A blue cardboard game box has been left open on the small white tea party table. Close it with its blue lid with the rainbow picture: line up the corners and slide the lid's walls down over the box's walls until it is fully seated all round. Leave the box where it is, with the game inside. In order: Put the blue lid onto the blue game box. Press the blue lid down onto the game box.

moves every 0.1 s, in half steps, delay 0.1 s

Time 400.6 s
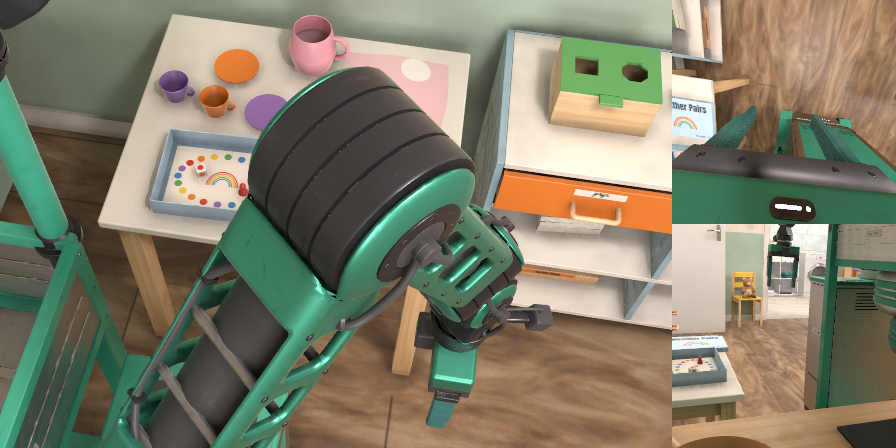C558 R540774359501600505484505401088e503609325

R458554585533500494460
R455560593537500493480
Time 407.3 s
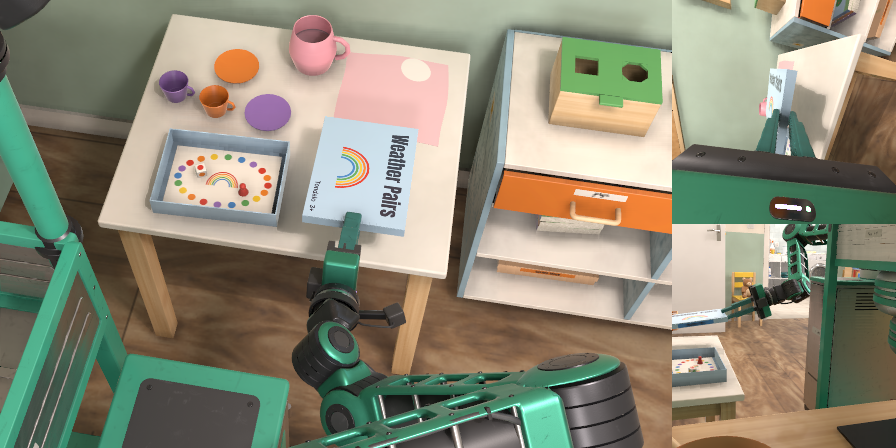C558 R514795432514534593495594466018e564713328

R489498507500468500500
R483500508498464500500
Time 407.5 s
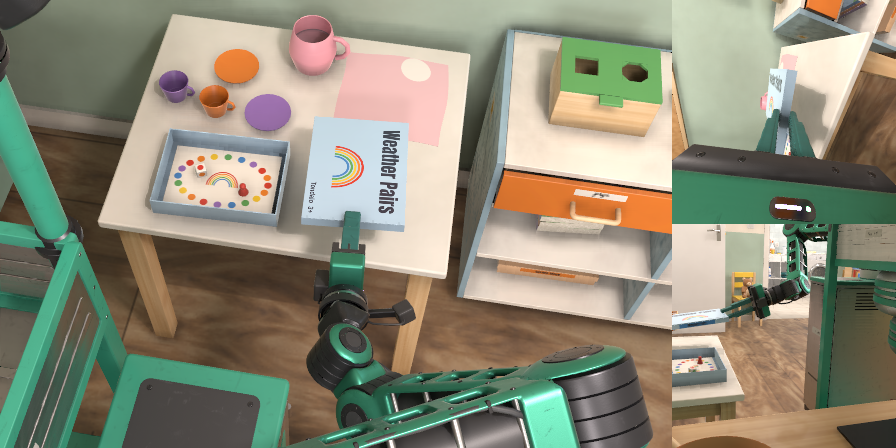C558 R513795433508533594498594467018e564706328

R480500511498462498500
R475498517498460498500
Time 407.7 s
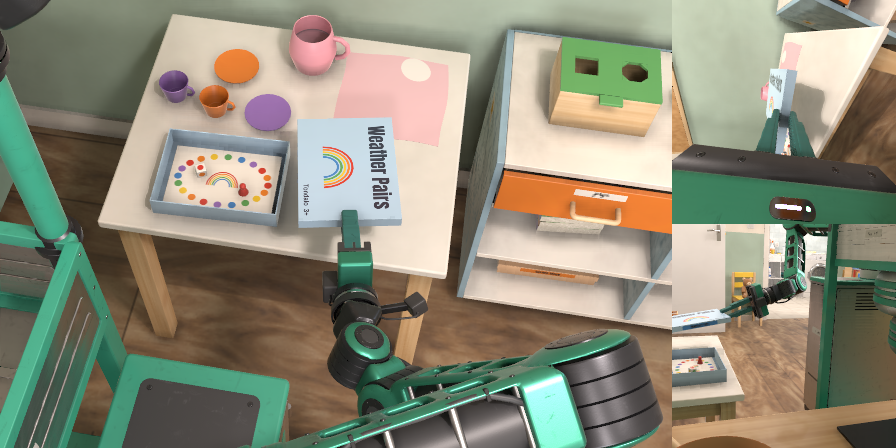C558 R512795433497533594502594467018e563699329

R475500521500460498500
R473500523500460498500
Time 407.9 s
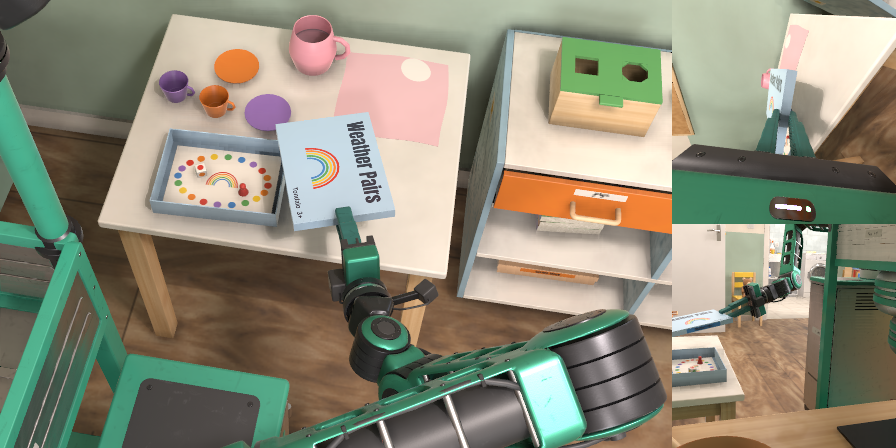C558 R509795435481534592509594467018e562693331

R470500524500460498500
R466498528500460498500
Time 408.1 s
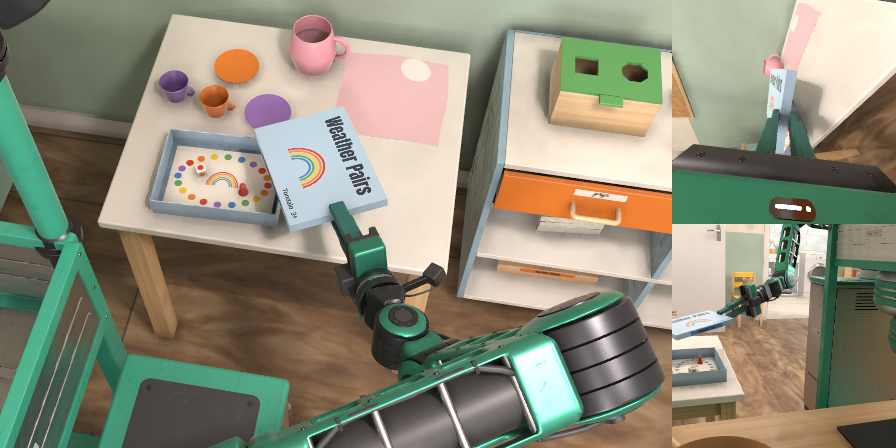C558 R507795437468534589514594469018e560690334

R466498530500462498500
R465500534500462498500
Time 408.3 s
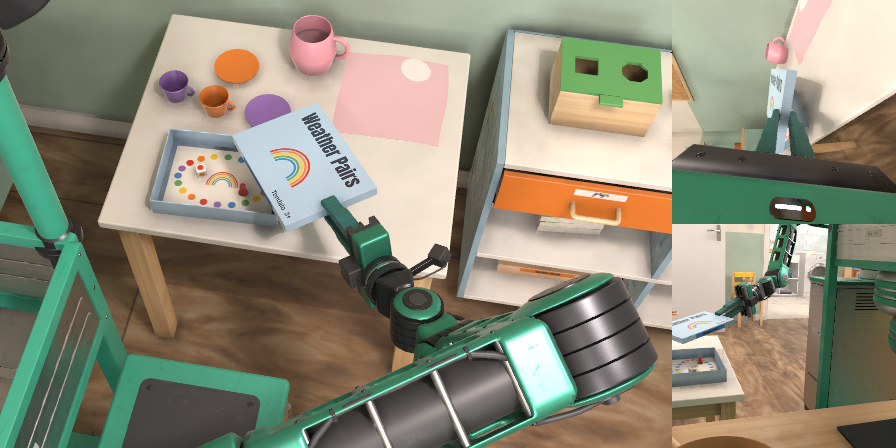C558 R503795440456534583519594471018e558688338

R465502534500462498500
R461502537500460498500
